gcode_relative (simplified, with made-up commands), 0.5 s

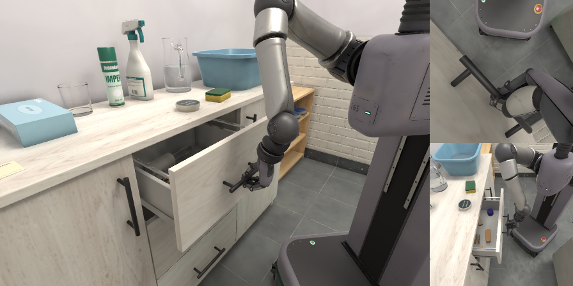R 384 -52 655, 60 -60 -54, -38 38 -84, 0, tips 14 35 103, 18 44 106, 5 38 103, -10 43 101. Camera 522 487 1025, -9 -90 -43, -99 10 -1

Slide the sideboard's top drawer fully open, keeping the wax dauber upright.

G91 G1 X-50.6 Y50.6 Z0.1
